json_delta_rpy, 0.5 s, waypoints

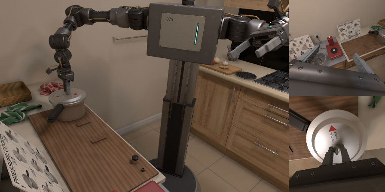R 312 -589 1020, 0 0 -100, -45 -89 0, 23. L 519 280 1422, 59 -62 -51, -80 -52 -30, 110. Base. Camera 1240 214 1584, -84 -30 -45, -35 93 5

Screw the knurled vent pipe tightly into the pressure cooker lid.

{"right": {"position": {"x": 0.1, "y": 0.0, "z": -0.1}, "rotation": {"roll": 0.0, "pitch": 0.0, "yaw": -64.0}, "grip": 0.00}, "left": {"position": {"x": 0.1, "y": 0.1, "z": -0.1}}}
